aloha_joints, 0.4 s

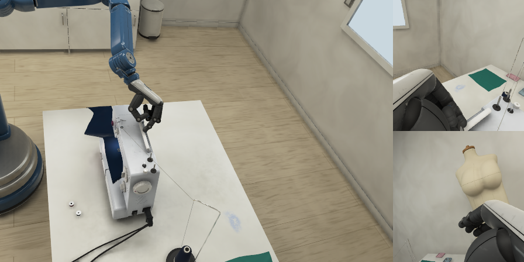R joints 46 13 -19 111 50 -63 52, 778 49 569, 13 89 -43, 93 5 37, 136, tips 21 -15 175, 30 148 177, 6 149 178, -18 150 173, -40 147 146. L joints 50 101 -60 108 -132 45 -65, 668 759 351, 58 -19 -79, -33 -94 -1, 0, tips 30 -62 114, 25 -67 173, 9 -62 106, -14 -57 94, -31 -55 85. Torso joints 419. Camera 1548 444 1340, -60 38 -71, 32 92 22
[0.865, 1.756, -1.042, 1.879, -2.310, 0.786, -1.127, 0.00, 0.030, -0.062, 0.114, 0.025, -0.067, 0.173, 0.009, -0.062, 0.106, -0.014, -0.057, 0.094, -0.031, -0.055, 0.085, 0.798, 0.228, -0.329, 1.937, 0.871, -1.098, 0.910, 1.00, 0.021, -0.015, 0.175, 0.030, 0.148, 0.177, 0.006, 0.149, 0.178, -0.018, 0.150, 0.173, -0.040, 0.147, 0.146, 0.419]

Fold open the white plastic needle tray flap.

[0.870, 1.750, -1.024, 1.927, -2.319, 0.831, -1.105, 0.00, 0.030, -0.062, 0.114, 0.024, -0.057, 0.168, 0.008, -0.063, 0.107, -0.014, -0.057, 0.094, -0.032, -0.055, 0.084, 0.796, 0.230, -0.327, 1.938, 0.872, -1.098, 0.910, 1.00, 0.021, -0.015, 0.175, 0.030, 0.148, 0.177, 0.006, 0.149, 0.178, -0.018, 0.150, 0.173, -0.040, 0.147, 0.146, 0.420]
